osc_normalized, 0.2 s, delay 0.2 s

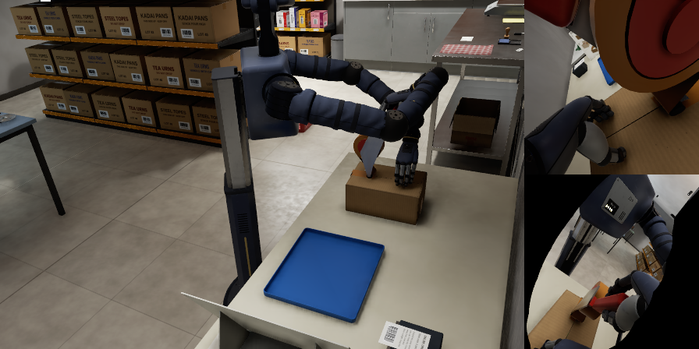R 461 -57 1124, -18 11 -98, -83 52 21, 17, tips 15 31 124, 23 63 125, 5 63 125, -10 43 56, -22 41 51. L 509 -83 899, 0 0 -100, 50 87 0, 62, tips 15 -10 124, 20 -87 126, 4 -88 125, -13 -90 122, -27 -92 108. Base. Camera -45 -1505 1786, 2 87 -49, 99 -7 -9

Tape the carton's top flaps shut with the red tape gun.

[-0.153, 0.096, 0.172, -0.019, -0.036, 0.000, 0.98, 0.000, 0.000, 0.000, 0.000, 0.000, 0.000, 0.000, 0.000, 0.000, 0.000, 0.000, 0.000, 0.000, 0.000, 0.000, 0.010, 0.012, 0.032, 0.000, 0.000, 0.000, -0.41, 0.000, 0.000, 0.000, 0.000, 0.000, 0.000, 0.000, 0.000, 0.000, 0.000, 0.000, 0.000, 0.000, 0.000, 0.000, 0.000, 0.000, 0.000]
